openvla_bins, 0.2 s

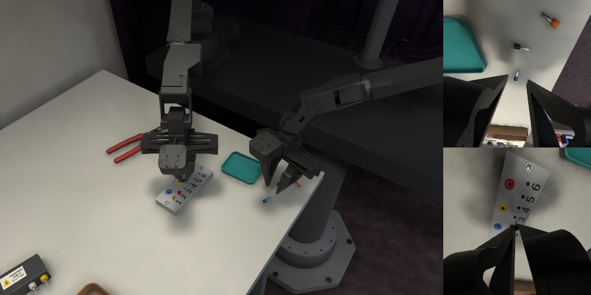R -81 66 740, 1 81 59, 100 0 -1, 5. L 112 83 749, -26 83 49, 65 53 -55, 27. Camera 1433, -1 -70 -71

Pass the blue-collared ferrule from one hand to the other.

128 128 128 128 128 128 0 128 128 129 129 128 128 106
